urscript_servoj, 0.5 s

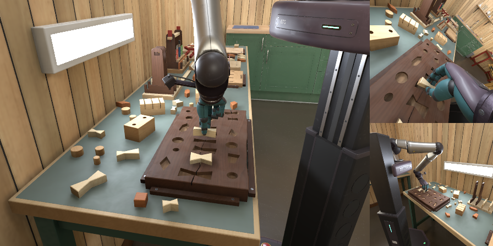R joints 65 92 39 120 61 -87 8, 257 -179 78, 0 -2 -100, -51 -86 1, 6, tips 15 36 124, 24 58 125, 6 57 125, -10 43 57, -22 42 51. Torso joints 959. Base. Camera 583 432 429, -36 -83 -43, -92 40 -1
servoj([1.1421, 1.6116, 0.6834, 2.1017, 1.0690, -1.5218, 0.1368])
rq_move(239)
set_thumb([0.015, 0.036, 0.124])
set_index([0.024, 0.058, 0.125])
set_middle([0.006, 0.057, 0.125])
set_ring([-0.010, 0.043, 0.057])
set_little([-0.022, 0.042, 0.051])
set_torso([0.959])
set_base([0.000, 0.000, 0.0000])

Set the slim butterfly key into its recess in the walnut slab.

servoj([1.1300, 1.6328, 0.6695, 2.0739, 1.0676, -1.5127, 0.1309])
rq_move(255)
set_thumb([0.016, 0.047, 0.120])
set_index([0.023, 0.052, 0.123])
set_middle([0.006, 0.051, 0.123])
set_ring([-0.010, 0.043, 0.056])
set_torso([0.958])
